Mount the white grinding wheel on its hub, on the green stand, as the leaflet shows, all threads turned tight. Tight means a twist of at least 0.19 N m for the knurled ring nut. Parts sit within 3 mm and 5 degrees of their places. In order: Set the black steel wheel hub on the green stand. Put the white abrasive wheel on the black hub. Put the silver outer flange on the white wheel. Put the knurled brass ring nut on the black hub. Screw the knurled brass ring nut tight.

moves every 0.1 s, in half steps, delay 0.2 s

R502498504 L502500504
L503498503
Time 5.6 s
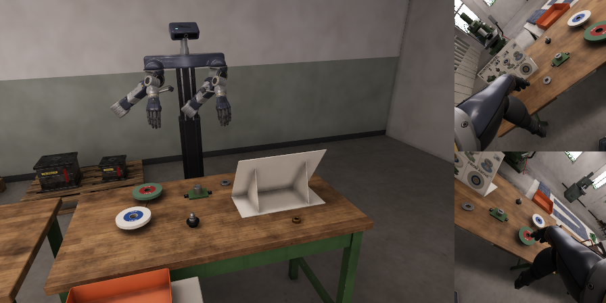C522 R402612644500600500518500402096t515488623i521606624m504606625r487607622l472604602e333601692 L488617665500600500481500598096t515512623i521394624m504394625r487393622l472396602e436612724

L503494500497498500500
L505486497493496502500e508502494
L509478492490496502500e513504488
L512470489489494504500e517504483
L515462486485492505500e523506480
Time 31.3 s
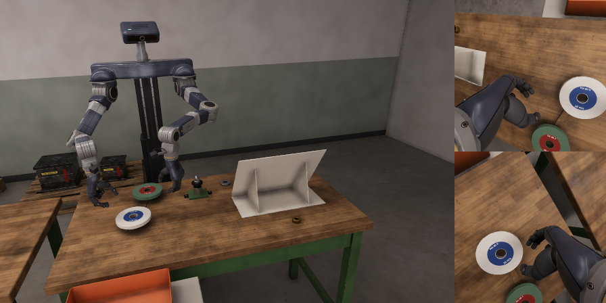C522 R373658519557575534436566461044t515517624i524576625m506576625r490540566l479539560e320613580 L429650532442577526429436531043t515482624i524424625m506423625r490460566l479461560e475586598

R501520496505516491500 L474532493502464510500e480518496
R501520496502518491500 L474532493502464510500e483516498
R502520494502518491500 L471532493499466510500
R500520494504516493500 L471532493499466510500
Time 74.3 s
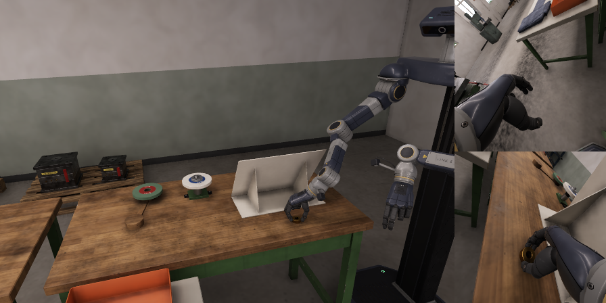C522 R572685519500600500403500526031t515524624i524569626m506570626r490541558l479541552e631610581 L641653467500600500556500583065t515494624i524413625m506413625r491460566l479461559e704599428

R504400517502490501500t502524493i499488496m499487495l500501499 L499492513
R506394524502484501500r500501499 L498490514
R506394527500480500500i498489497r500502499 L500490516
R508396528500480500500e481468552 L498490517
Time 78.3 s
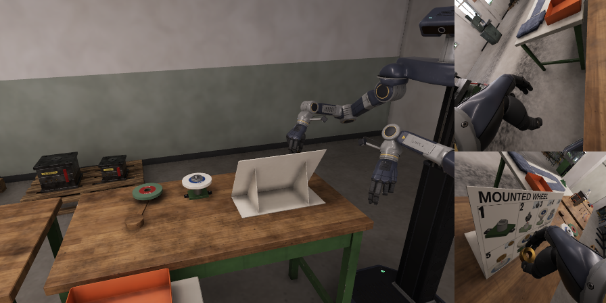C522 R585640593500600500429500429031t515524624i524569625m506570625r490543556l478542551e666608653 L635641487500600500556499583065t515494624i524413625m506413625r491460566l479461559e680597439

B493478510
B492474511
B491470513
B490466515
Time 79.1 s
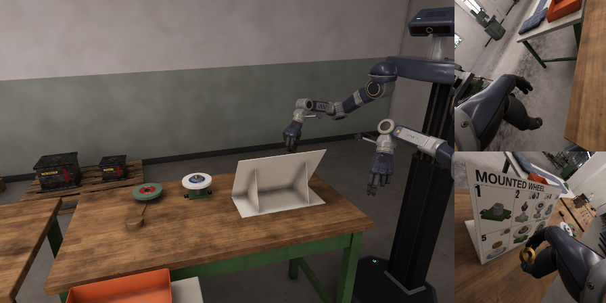C522 R582640608500600500435500424031t515523624i524569625m506570626r490543556l478542551e658608675 L641641506500600500550500587065t515494624i524413625m506413625r491460566l479461559e689597462

B486449523
B485446524
Rt502525493 B484443525
B483441527
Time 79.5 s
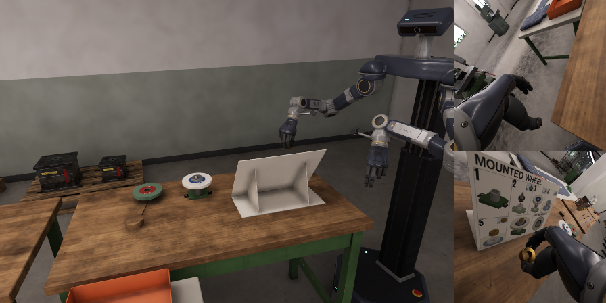C522 R579640621500600500440500420031t515523624i524569625m507570625r490543556l478542551e649608693 L644641523500600500544500590065t515494624i524413625m506413625r491460566l479461559e695597483

B483439528
B482437528
B482435529
B481434530
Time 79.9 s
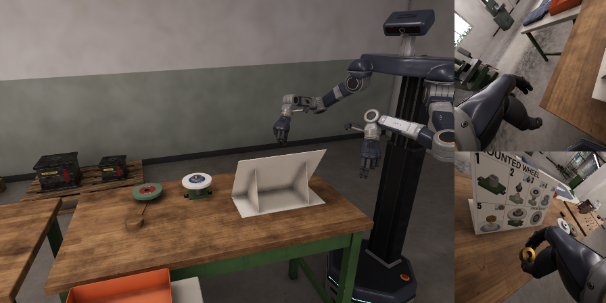C522 R573640636500600500447500415031t515523624i524569625m507570625r490543556l478542551e637608714 L646641543500600500536500593065t515494624i524413625m506413625r491460566l479461559e700597509

B481433530
B481432530
B481432530
B481432531
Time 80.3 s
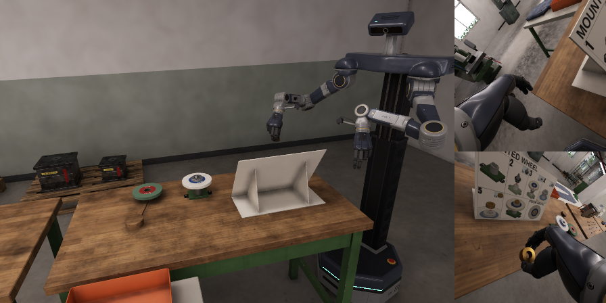C522 R566640652500600500455500411031t515523624i524569625m507570625r490543556l478542551e622608736 L647641567500600500528500596065t515494624i524413625m506413625r491460566l479461559e704597538

B481432531
B482433530
B482434529
B482435529
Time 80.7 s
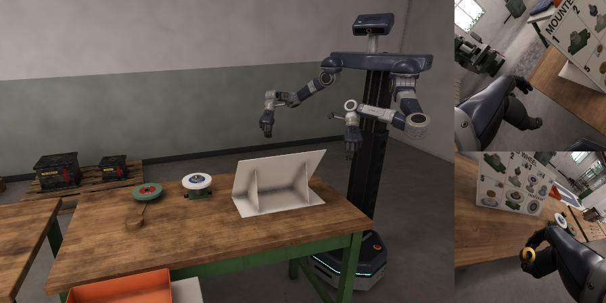C522 R556640668500600500464500407031t515523624i524569625m507570625r490543556l478542551e604608757 L645641591500600500518500598065t515494624i524413625m506413625r491460566l479461559e705597567

B482436529
B482437528
B483439527
B484442526
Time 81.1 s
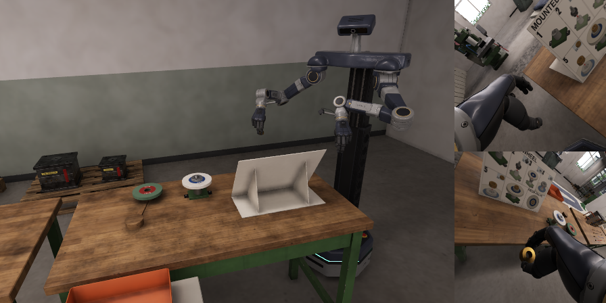C522 R546640683500600500472500404031t515523624i524569625m507570625r490543556l478542551e586608775 L641641613500600500510500600065t515494624i524413625m506413625r491460566l479461559e703597595

B484445525
B485447524
B486450523
B486453521
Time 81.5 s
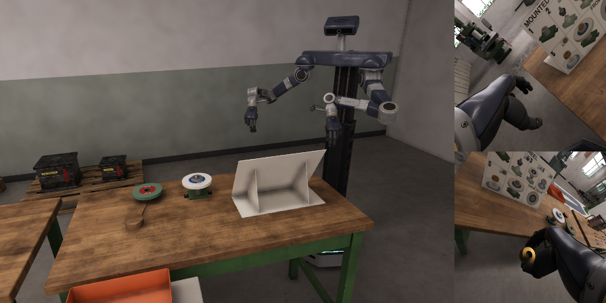C522 R535640695500600500480500402031t515523624i524569625m507570625r490543556l478542551e569608789 L636641633500600500502500600065t515494624i524413625m506413625r491460566l479461559e699597619

B487457520
B488460518
B490464516
B491468515
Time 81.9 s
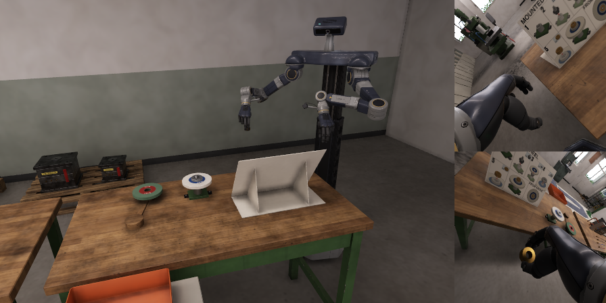C522 R527640703500600500486500401031t515523624i524569625m507570625r490543556l478542551e555608800 L631641648500600500495500600065t515494624i524413625m506413625r491460566l479461559e695597637

B492472513
B492476511
B494480509
B495484507
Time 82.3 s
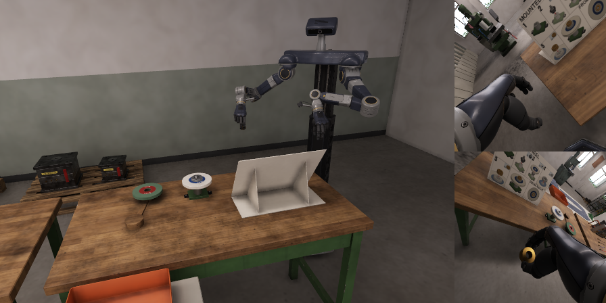C522 R520640709500600500490500400031t515523624i524569625m507570625r490543556l478542551e545608806 L627641658500600500491500600065t515494624i524413625m506413625r491460566l479461559e692597649

B497489505
B498493503
hold
hold
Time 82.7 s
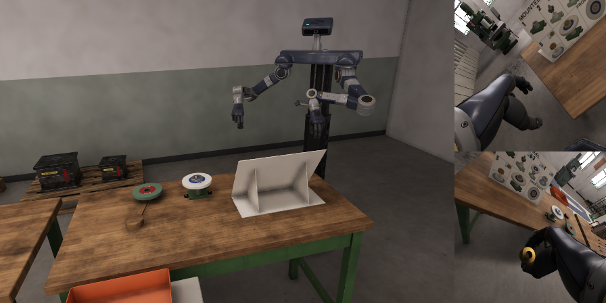C522 R518640711500600500492500400031t515523624i524569625m507570625r490543556l478542551e541608808 L625641663500600500489500599065t515494624i524413625m506413625r491460566l479461559e691597654

hold
hold
hold
hold
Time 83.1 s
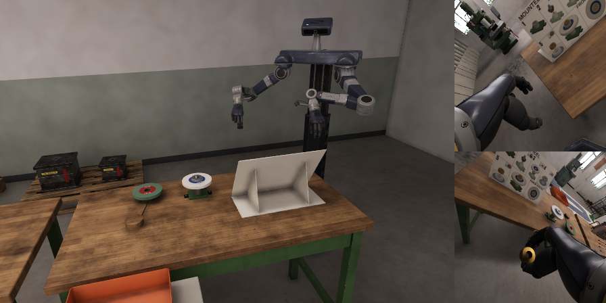C522 R518640711500600500492500400031t515523624i524569625m507570625r490543556l478542551e541608808 L625641663500600500489500599065t515494624i524413625m506413625r491460566l479461559e690597654

B501499501
B505495504
B510490508
B516484511
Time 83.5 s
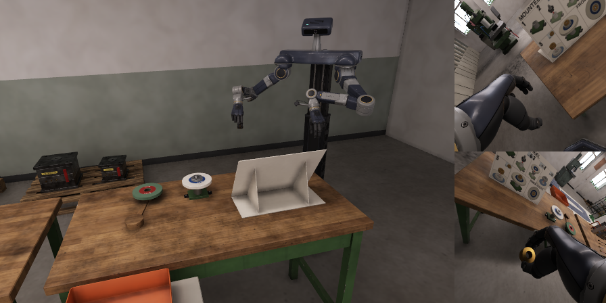C522 R517640711500600500492500400031t515523624i524569625m507570625r490543556l478542551e539608808 L625641663500600500489500599065t515494624i524413625m506413625r491460566l479461559e690597654

B521479515
B526475519
B530471522
B534467524
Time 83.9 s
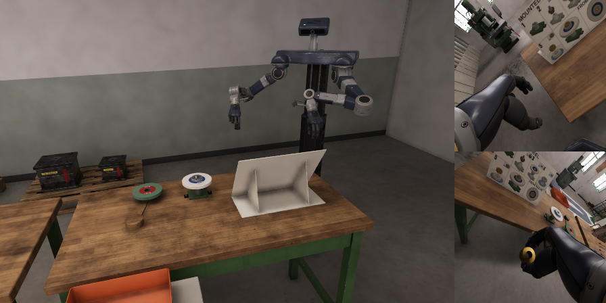C522 R509640703500600500496500400031t515523624i524569625m507570625r490543556l478542551e526608800 L619641660500600500485500599065t515494624i524413625m506413625r491460566l479461559e683597654

B538464527
B541461530
B544458533
B547456534
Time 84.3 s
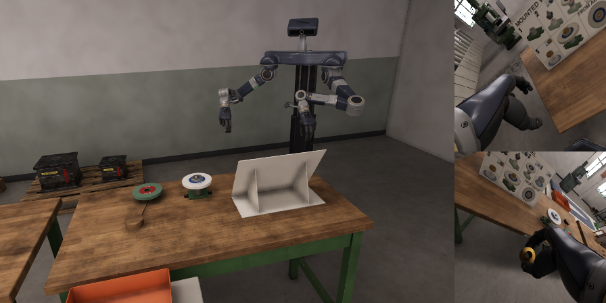C522 R494640688500600500504500400031t515523624i524569625m507570625r490543556l478542551e501608785 L606641653500600500477500597065t515494624i524413625m506413625r491460566l479461559e670597652

B549454535
B551452537
B552451538
B552451538
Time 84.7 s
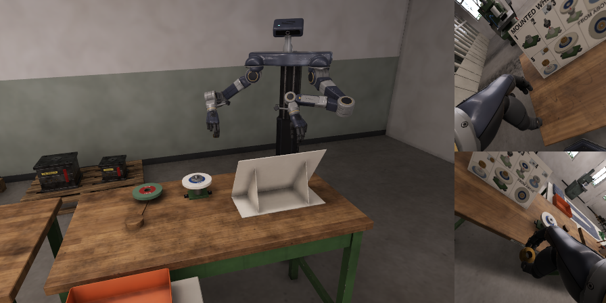C522 R475640665500600500515500401031t515523624i524569625m507570625r490543556l478542551e472608761 L590641642500600500467500594065t515494624i524413625m506413625r491460566l479461559e654597647

B552451537
B552452537
B550453536
B548455535
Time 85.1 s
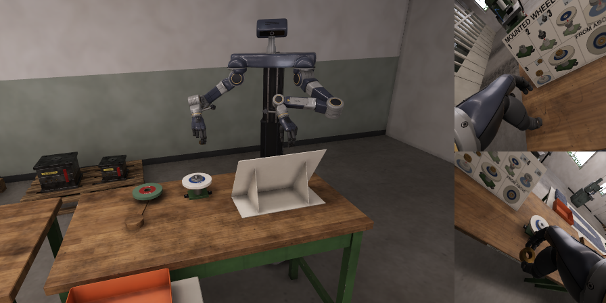C522 R457640638500600500526500403031t515523624i524569625m507570625r490543556l478542551e443608733 L575641628500600500456500590065t515494624i524413625m506413625r491460566l479461559e637597641

B546456534
B544459532
B540462529
B536465526
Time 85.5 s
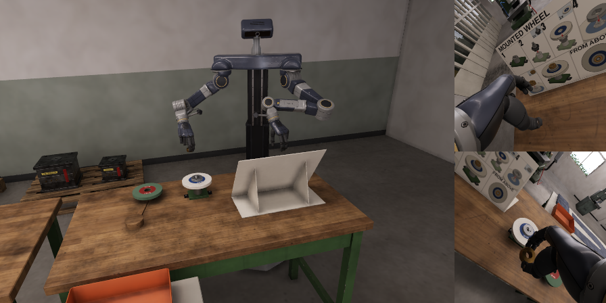C522 R444640611500600500536500407031t515523624i524569625m507570625r490543556l478542551e421608705 L562641614500600500447500585065t515494624i524413625m506413625r491460566l479461559e623597634

B532469524
B528473521
B523477517
B518482513
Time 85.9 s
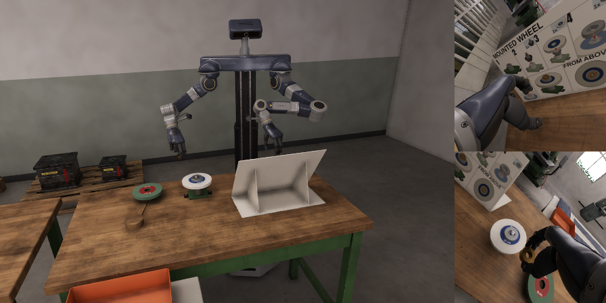C522 R436640591500600500543500410031t515523624i524569625m507570625r490543556l478542551e407608684 L553641603500600500440500580065t515494624i524413625m506413625r491460566l479461559e614597628

B513487510
B509492506
hold
hold
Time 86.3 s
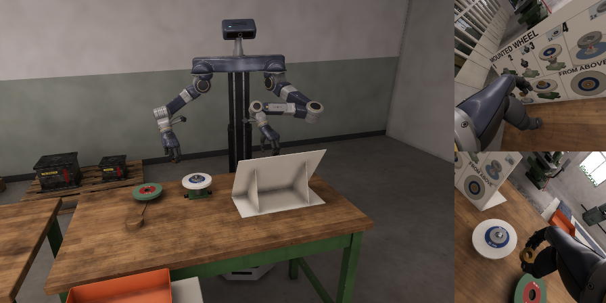C522 R433640580500600500547500412031t515523624i524569625m507570625r490543556l478542551e401608675 L550641597500600500437500578065t515494624i524413625m506413625r491460566l479461559e610597625

hold
hold
hold
hold
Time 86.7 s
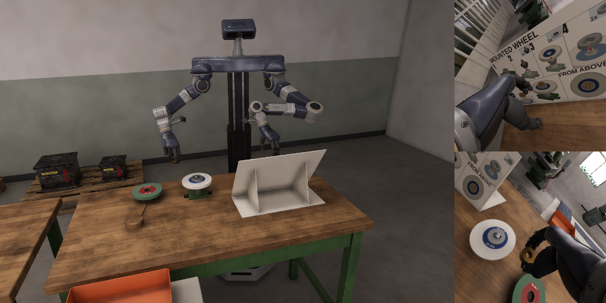C522 R433640580500600500547500412031t515523624i524569625m507570625r490543556l478542551e401608675 L550641597500600500437500578065t515494624i524413625m506413625r491460566l479461559e610597625

R510506501500492500500
R521512503500482500500
R530516505500474500500
R534520503500470500500
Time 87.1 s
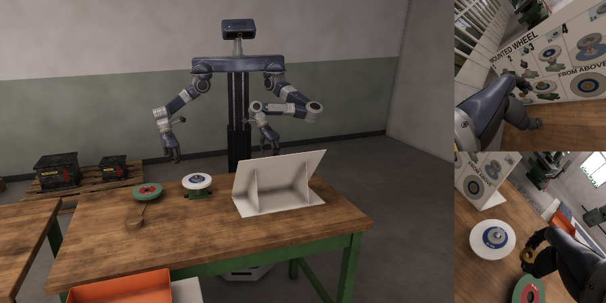C522 R435641580500600500551500414031t515523624i524569625m507570625r490543556l478542551e401609674 L550641597500600500437500578065t515494624i524413625m506413625r491460566l479461559e610597625

R537524503500468500500
R537526503500468500500
R537524503500466500500
R537524503500466500500
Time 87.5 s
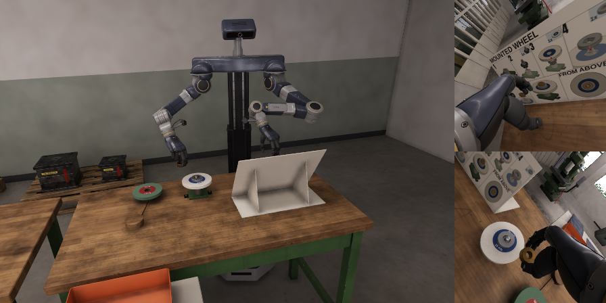C522 R442646580500600500569500427031t515523624i524569625m507570625r490543556l478542551e403610670 L550641597500600500437500578065t515494624i524413625m506413625r491460566l479461559e610597625

R537524503500468500500e505498470
R537524503498468499500e505496470
R537522503497468500500
R536522502500468500500
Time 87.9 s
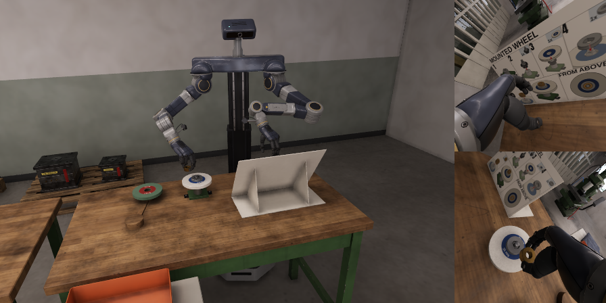C522 R450652580500600501585500447031t515523624i524569625m507570625r490543556l478542551e404610664 L550641597500600500437500578065t515494624i524413625m506413625r491460566l479461559e610597625

R528518501500474500500
R520512502500484500500
R512506505500492500500
hold
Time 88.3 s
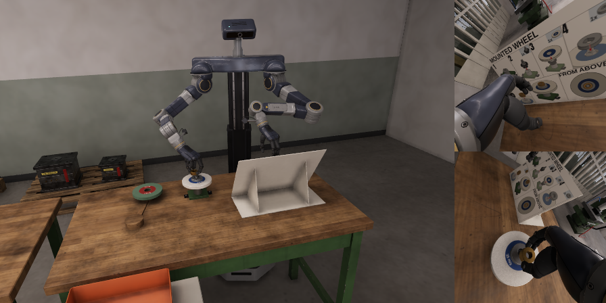C522 R456657580500600500594500466031t515523624i524569625m507570625r490543556l478542551e406610658 L550641597500600500437500578065t515494624i524413625m506413625r491460566l479461559e610597625

R500496503
hold
Rt501524492i499489497m499488496
hold
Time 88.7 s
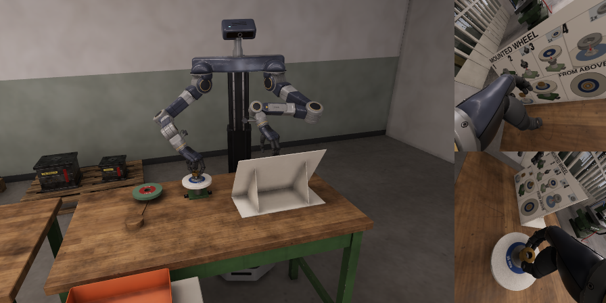C522 R457657581500600500595500468031t515523624i524569625m507570625r490543556l478542551e406610658 L550641597500600500437500578065t515494624i524413625m506413625r491460566l479461559e610597625

R503502503
R507508504t502523494i499490498
R509512505
R505510504
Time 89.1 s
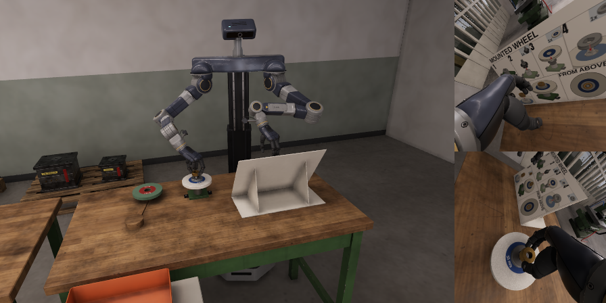C522 R457658580500600500595500468031t514524624i524569625m506570625r490543556l478542551e406610658 L550641597500600500437500578065t515494624i524413625m506413625r491460566l479461559e610597625

R502506501499508502500t502522494m500489497
R502504501499524502500t502522494i498492498m500490497
R502504501500550500500
R499504502500578500500t502521494e509530556
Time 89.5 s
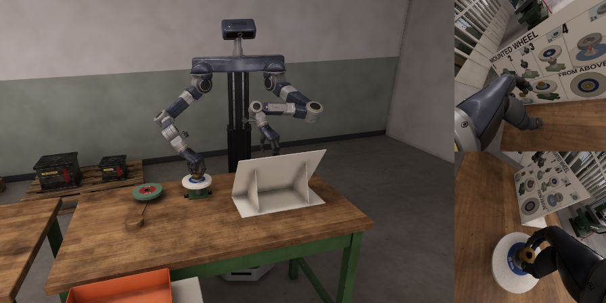C522 R458660581500600500593500464031t514523624i525568625m506569625r490543556l478542551e407613660 L550641597500600500437500578065t515494624i524413625m506413625r491460566l479461559e610597625

R499504502500594500500
R499504502500600500500
R499504502500602500500
R499504502502602501500
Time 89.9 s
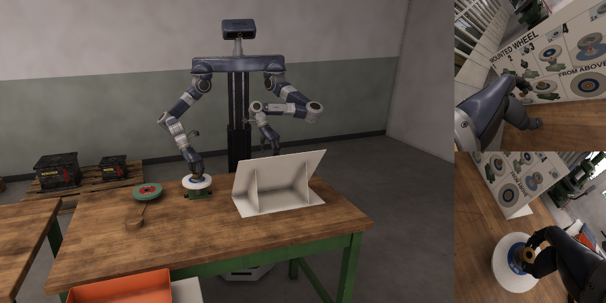C522 R458660581500600500558500418031t514523624i524569625m506569625r490543556l478542551e412621672 L550641597500600500437500578065t515494624i524413625m506413625r491460566l479461559e610597625

R497504500500602503500
R497504500500602503500
R496502502500588500500
R496502502500564500500
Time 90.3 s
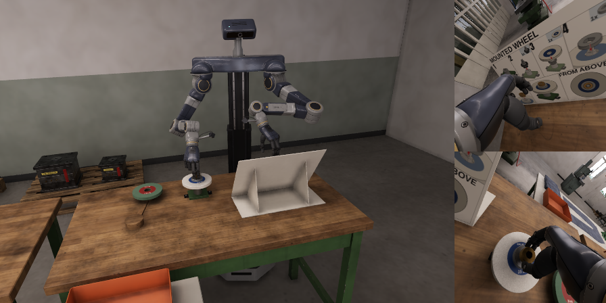C522 R458660581500600500486500401031t514523624i524569625m506569625r490543556l478542551e430633673 L550641597500600500437500578065t515494624i524413625m506413625r491460566l479461559e610597624

R496502502500538503500
R497502503500518503500
hold
hold
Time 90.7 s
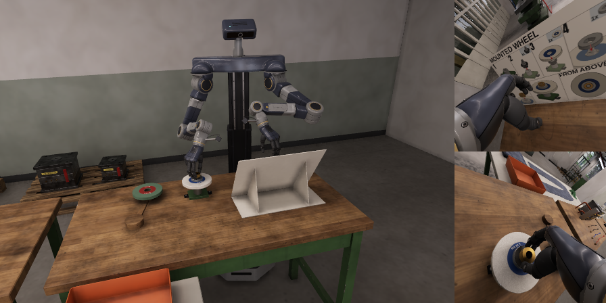C522 R458660581500600500448500414031t514523624i524569625m506569625r490543556l478542551e435634668 L550641597500600500437500578065t515494624i524413625m506413625r491460566l479461559e610597624

R499498502500500500500t503522494i498491497
hold
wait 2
R497502503500498500500t503519495i499492498m500491497
R497504503500496500500t501508498i500497499m500496499
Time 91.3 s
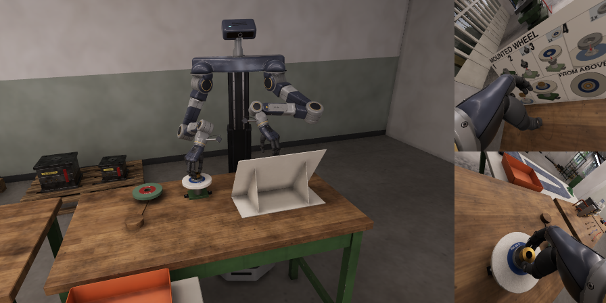C522 R458660581500600500447500415031t514523624i524569625m506570625r490543556l478542551e435634668 L550641597500600500437500578065t515494624i524413625m506413625r491460566l479461559e610597625

R497504503500496500500t499500500i500501500m500501500
R497504503501492498500t499498500i500502500m500502500
R497504503501468498500t499497500i499503500m500503500
R499502502500440500500t500497500i500503500m500503500e472494532
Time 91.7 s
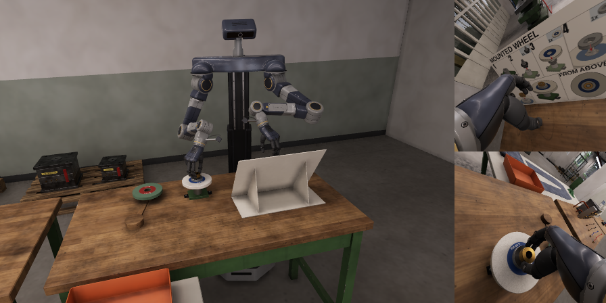C522 R458660581500600500450500413034t515522624i524570625m506570625r490543556l478542551e435635670 L550641597500600500437500578065t515494624i524413625m506413625r491460566l479461559e610597625

R500498503500414500500t500498500i500502500m500503500
R499498504500398500500
R499500504500392500500i500501500r500499502l500500502e403438495
R499500502501394498500m500501500r500498506l501498505
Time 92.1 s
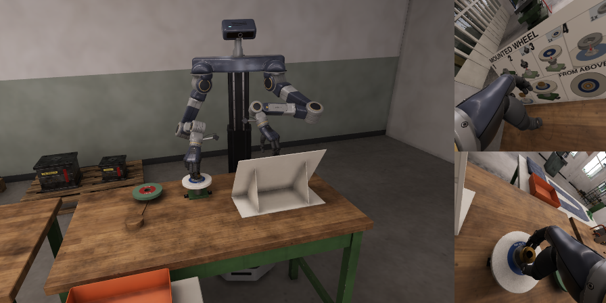C522 R458661581499600501498501400040t514519624i524573625m506574625r490543556l478542551e425631675 L550641597500600500437500578065t515494624i524413625m506413625r491460566l479461559e610598625

R499498502501394498500i500501500r500498504l501496505
R500498500500394497500l501498505
R500496500500394497500r500498503l500499503
R502496501500390497500
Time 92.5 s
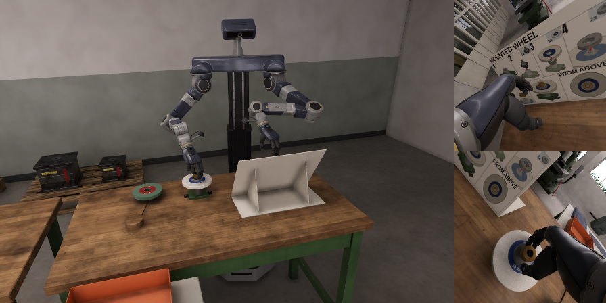C522 R457661581498600501571502429041t514518624i524574625m506575625r490541560l479539556e408615666 L550641597500600500437500578065t515494624i524413625m506413625r491460566l479461559e610597625

R504496501500388497500
R504496501498390499500r500500502
R503496500500390500500l500500501e535450393
R502498501500390500500t501502500i500499500m500497500r500501503
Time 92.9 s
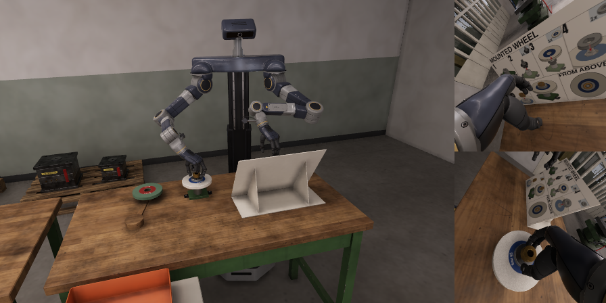C522 R457661581499600500600501504041t514518624i524574625m506575625r490539563l478539558e409606646 L550641597500600500437500578065t515494624i524413625m506413625r491460566l479461559e610597625

R502498501500390500500t501505500i500496500m500495500e559452403
R503498503500390500500m500495500l501500501
R502498501500402500500t500504500i500496500m500495500
R500498503500422500500t500501500i499500500m500499499
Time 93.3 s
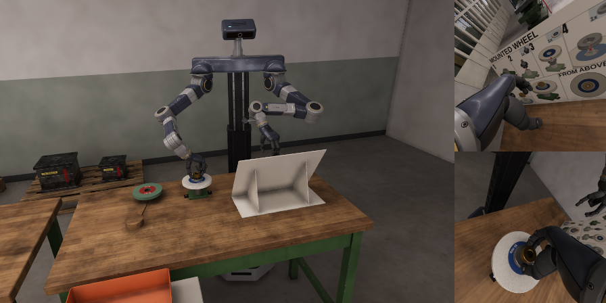C522 R458661581500600500564500576036t515521624i524572625m506572626r490540566l478539559e420596626 L550641597500600500437500578065t515494624i524413625m506413625r491460566l479461559e610598624

R499498504499466502500t500509498i499497499m500496498r500500498l500500499e520484477
R497500503500514503500t501517496i499493498m500493497r500500497l500500497
R497500503500558500500t501518495i499491498m500492497
R497500503500588500500t502518496m500491498r500500497l501500497
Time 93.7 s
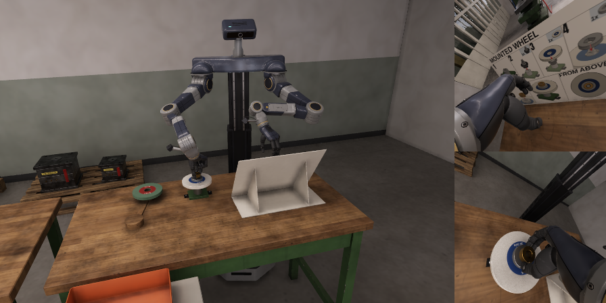C522 R458661581500600500528500596033t515523624i523571625m506570625r490540565l479539559e425593622 L550641597500600500437500578065t515494624i524413625m506413625r491460566l479461559e610597625

R499500504500602500500t503520495i499490498m500490497r500500497e445534566
R499500504500606500500r500500497l501501498
R499500504500606500500r500500497l500500498
R500500503498606499500r500500497l500500498e457544598
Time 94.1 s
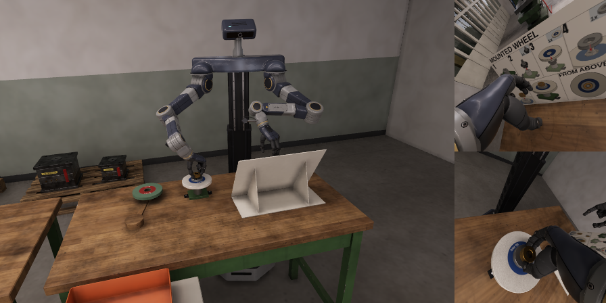C522 R458661581500600500581500559031t514524624i524570625m506570625r490540562l479539556e414601635 L550641597500600500437500578065t515494624i524413625m506413625r491460566l479461559e610597625

R500500503497608500500
R500500503499608502500t504520495r500501497l500501498
R500500503500606500500e495542591
R500500503500606500500
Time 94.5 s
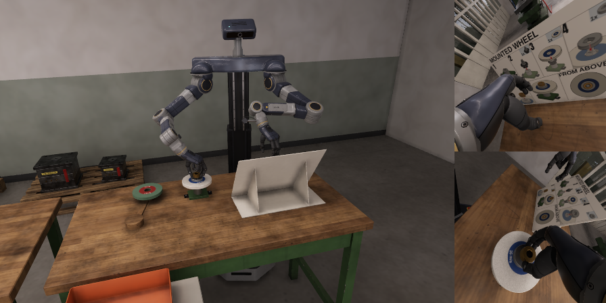C522 R458661581499600500599501484031t514524624i524570625m506570625r491540559l479539553e407610657 L550641597500600500437500578065t515494624i524413625m506413625r491460566l479461559e610597625

R500500503500604500500
R500500503497602500500r499501499l500501499
R500500503497602500500
R502500501499604502500
